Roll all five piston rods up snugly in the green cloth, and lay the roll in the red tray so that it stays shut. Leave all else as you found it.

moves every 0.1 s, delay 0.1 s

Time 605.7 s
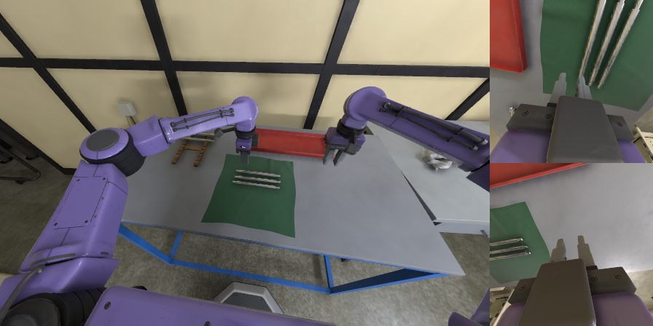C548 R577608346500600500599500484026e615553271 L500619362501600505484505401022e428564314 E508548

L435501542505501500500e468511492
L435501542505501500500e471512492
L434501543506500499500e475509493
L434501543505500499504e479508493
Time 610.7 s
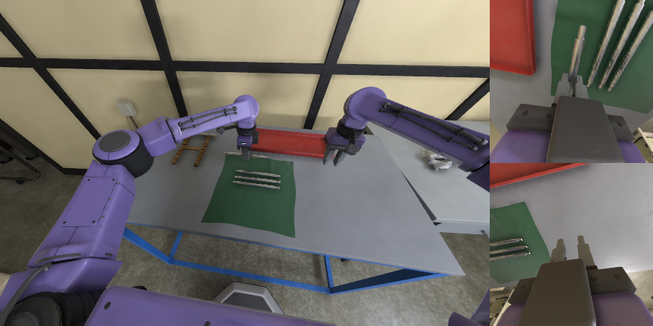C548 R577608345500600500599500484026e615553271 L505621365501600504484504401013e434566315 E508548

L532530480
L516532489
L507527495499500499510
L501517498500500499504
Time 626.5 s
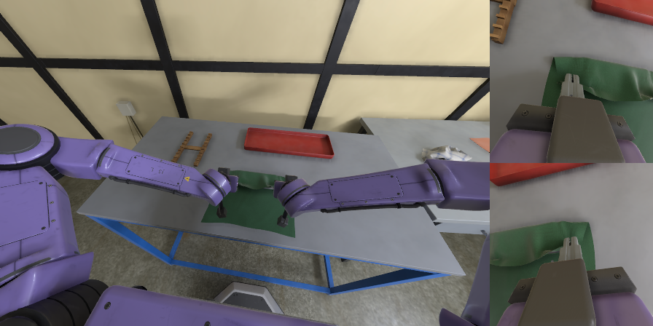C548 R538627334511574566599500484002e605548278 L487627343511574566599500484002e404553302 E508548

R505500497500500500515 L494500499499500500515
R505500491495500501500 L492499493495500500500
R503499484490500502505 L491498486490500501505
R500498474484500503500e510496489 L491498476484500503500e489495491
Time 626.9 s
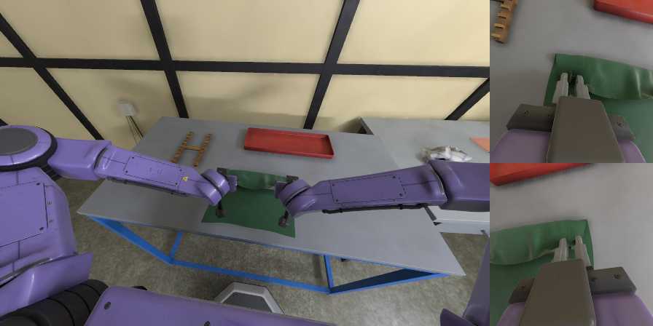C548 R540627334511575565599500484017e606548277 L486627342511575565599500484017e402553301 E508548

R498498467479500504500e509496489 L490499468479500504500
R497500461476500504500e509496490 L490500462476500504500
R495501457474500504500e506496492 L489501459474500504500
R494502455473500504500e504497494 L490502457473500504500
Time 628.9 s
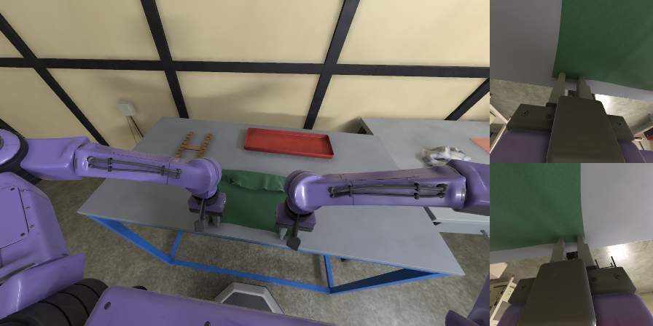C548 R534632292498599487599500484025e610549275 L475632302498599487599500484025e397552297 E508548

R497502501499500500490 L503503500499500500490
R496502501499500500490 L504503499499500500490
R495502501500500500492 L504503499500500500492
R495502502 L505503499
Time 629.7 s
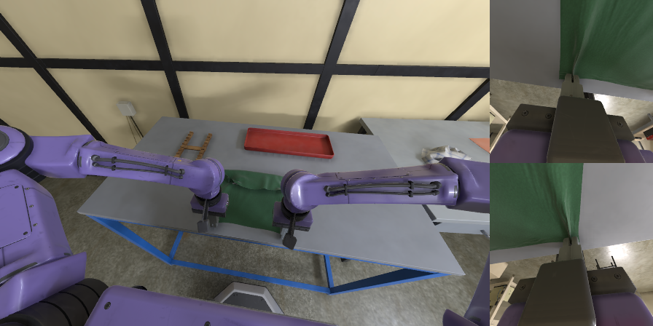C548 R532632292498599487599500484004e608549277 L477632302498599487599500484002e399551298 E508548

hold
hold
hold
hold
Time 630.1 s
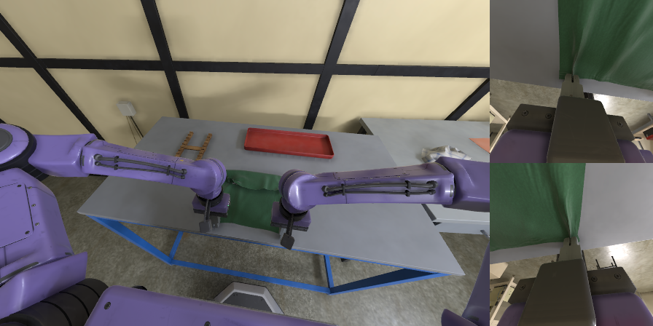C548 R531632292498599487599500484002e608549277 L478632302498599487599500484002e400551299 E508548

hold
R500497503 L501497502e501502501
R500491506 L502491504e501499500
R501480512 L504481509e502493498
R502471517 L505472514e503489497
R503466523 L506466521e505487497
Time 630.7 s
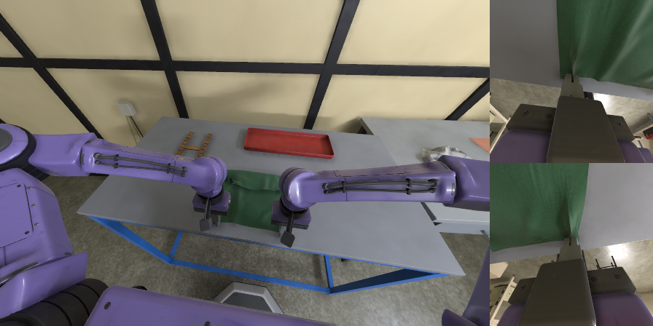C548 R531630293498599486599500484002e608548276 L478630303498599486599500484002e400550298 E508548

R505464530 L507464528e508487499
R506464538 L507464536e512487501
R507464544 L508464543e515488504
R508466548 L509466548e518489506
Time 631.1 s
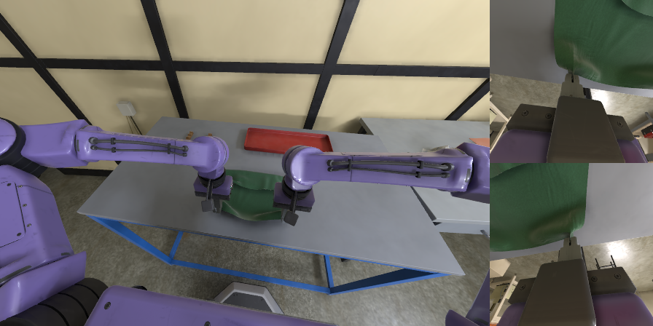C548 R532619302498599487599500484002e607545275 L480619310498599487599500484002e402546298 E508548

R509469551 L510469551e522492509
R510474554 L511474554e526494512
R511479556500500500500 L511479556e529497514
R512486558 L511486558e531501516
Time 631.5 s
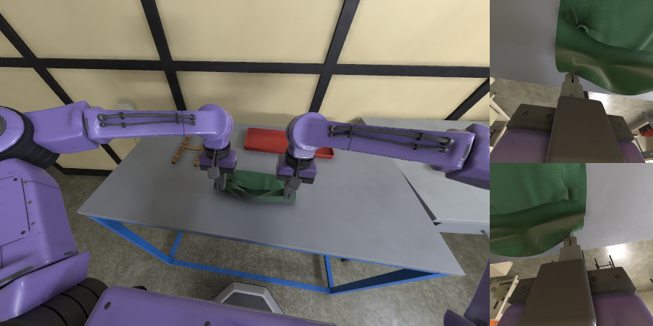C548 R535609317498599486599500484002e604543276 L483609325498599486599500484002e408543300 E508548

R512493558 L511493558e533506518
R510502555 L510502555e532510518
R509510551 L509510551e531514518
R508519546 L508519546e528518517
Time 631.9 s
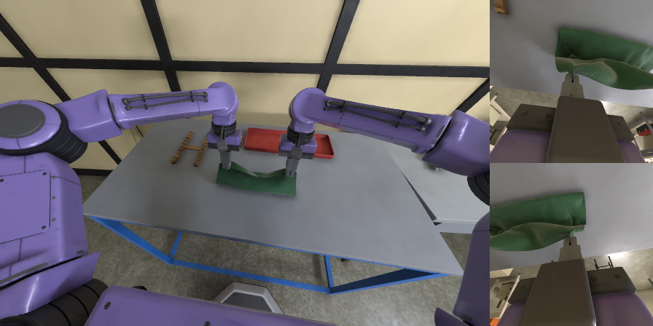C548 R538606334498599486599500484002e598544282 L487606343498599486599500484002e418544305 E508548

R507525541 L506525541e526521517
R506528534 L505528534
R505529528 L504528528
R504528523 L504528522
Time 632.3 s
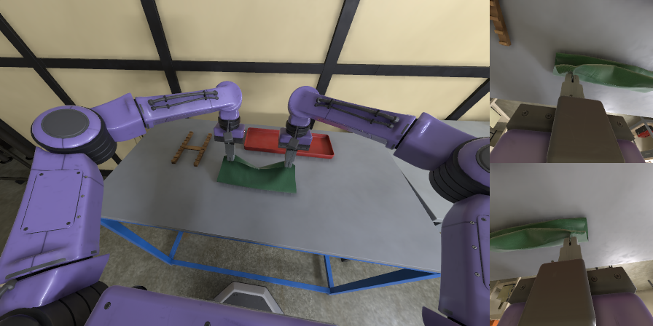C548 R540612347498599486599500484002e591550288 L489612356498599486599500484002e426550310 E508548

R503527519 L503527519
R502526516 L502526516
R502525514 L502525514
R502521512 L502521512
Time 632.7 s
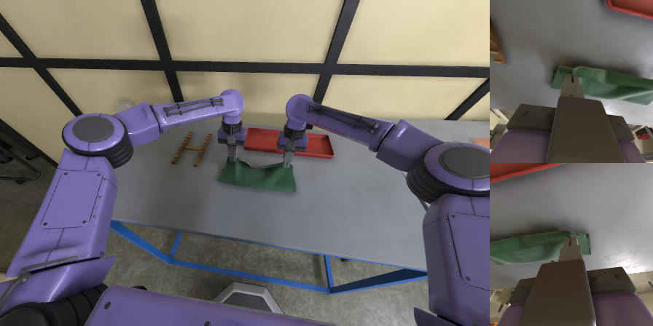C548 R542620354498599486599500484002e588556291 L490620362498599486599500484002e431555313 E508548

R502516510 L501516510
L501510507
hold
R500501502
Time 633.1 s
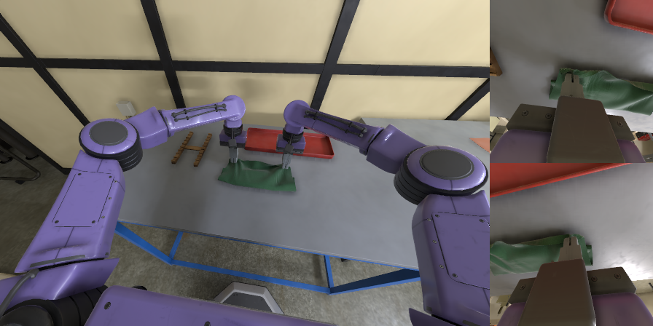C548 R542626357498599486599500484002e585559293 L491626366498599486599500484002e434558314 E508548

hold
hold
hold
hold
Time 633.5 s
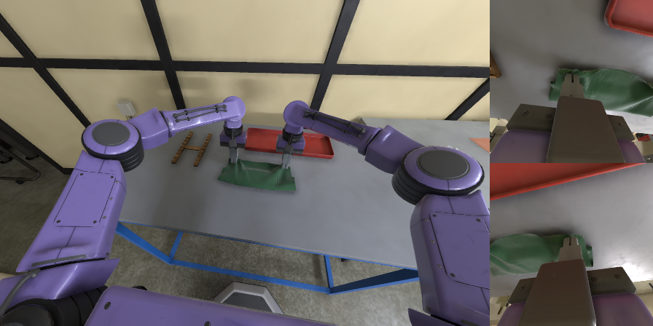C548 R542626358498599486599500484002e585559293 L491627366498599487599500484002e434559314 E508548

hold
hold
R505500499500500500518e505503499 L495500501500500500518
R509499499500499500522 L491499502500501500522
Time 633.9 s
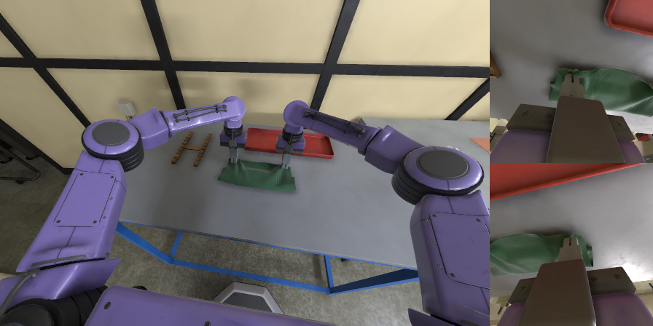C548 R542626358498599486599500484002e585559293 L491627366498599487599500484002e434559314 E508548

R510494499500496501500 L490493503500504500500
R508487499501491501505 L492487502501509499505e492498499
R505482496502485502500 L495482498501515498500e490497498
R503481493503480502500 L495482494502520498500e486496497
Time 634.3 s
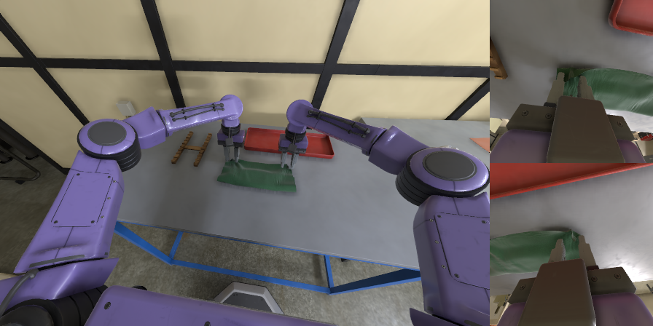C548 R545625357498599486599500487029e587559292 L488625367498599487598499481029e432558313 E508548

R501486491503477502500 L496486492502523498500e486497497
R500490491502475502503 L497490492502525498503e488499498
R500495492502474501500 L498494492501526498500
R499497492502473501500 L498497492501527497500
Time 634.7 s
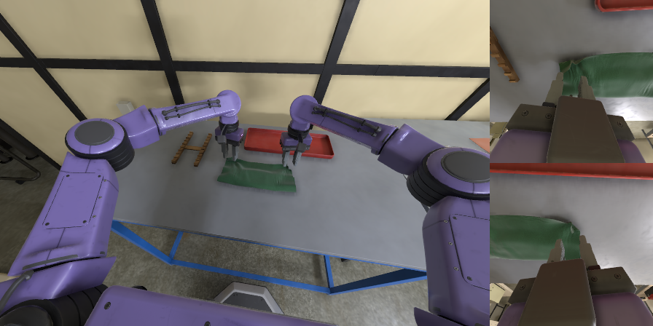C548 R545620356498599489600503509032e591558291 L487621365498599489591498460032e428558313 E508548

R499498491502473501500e511505496 L499498491501527497500
R498498490502473502503 L498498490501527497503
R498499489502473502500 L499498489502526498500
R499499489502474502500 L498499489502526498500e487506498
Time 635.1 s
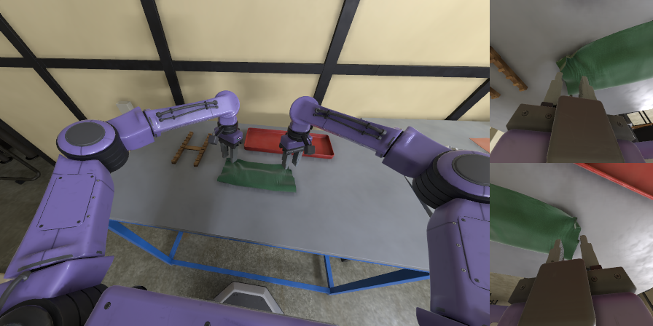C548 R545620353500600491593503537035e594559290 L487620362498600491576496435035e425558312 E508548

R498499489502474502500 L499499489502526498500
R498499489502474502503 L498499489501527498503
R498499490502473502500 L498499490501527498500
R499500490502473501500e510508496 L498500490501527498500
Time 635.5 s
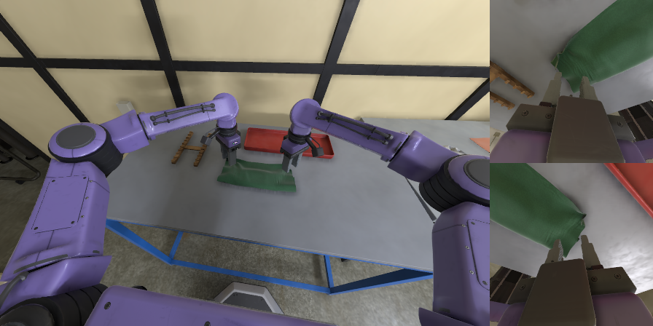C548 R544619350500600493579504561038e597560288 L486619359498600494555496417038e421559311 E508548

R499501490502474501500 L499501490502526498500
R498502491502474501500 L499502490502526498500
R498503490502474502500 L499504489502526498500e488511498
R497506488502473501503 L498506488502527498503
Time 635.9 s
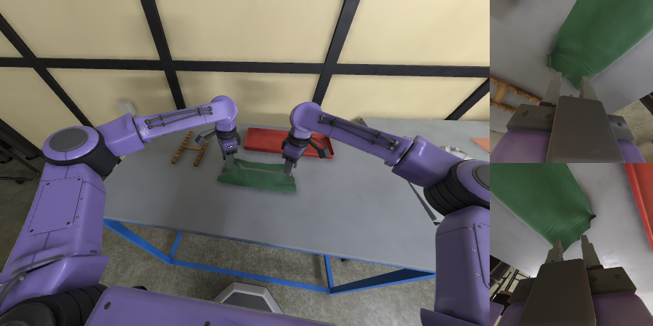C548 R544619347500600496559503581038e600562287 L486619356499600496530497405038e417561311 E508548

R498509487503473501500 L498509487502527498500
R498511487503474500500e511513495 L498511487502526499500
R498512488502477500500e509514496 L498511489502523499500
R499510491502480500500 L499510491502520500500
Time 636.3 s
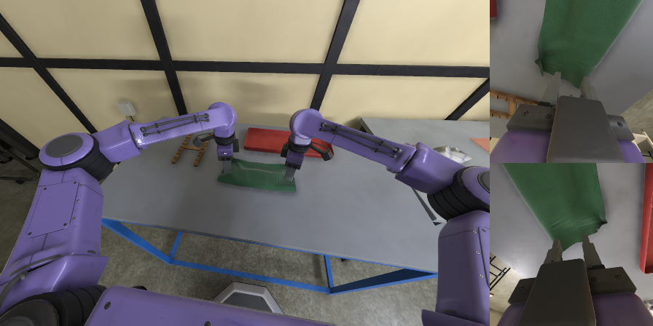C548 R543622343500600498533502594041e603565285 L485622353500600498502498400041e413565310 E508548

R499508494 L499507494501513500500
hold
R500502498500497500500 L500502498500503500500
hold
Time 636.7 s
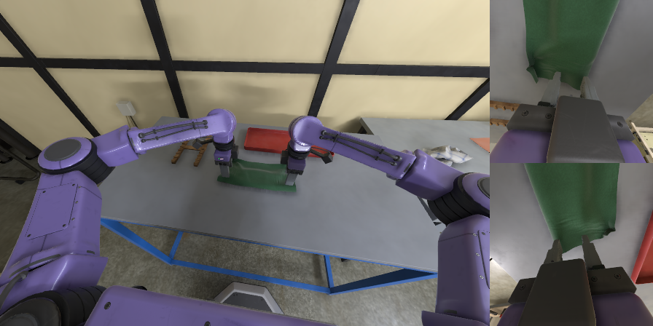C548 R543624341500600500517500599041e605568284 L485624350500600500485500401041e411567309 E508548

hold
R500500500
L500501500
R500505500 L500505500
R500510500 L500511500
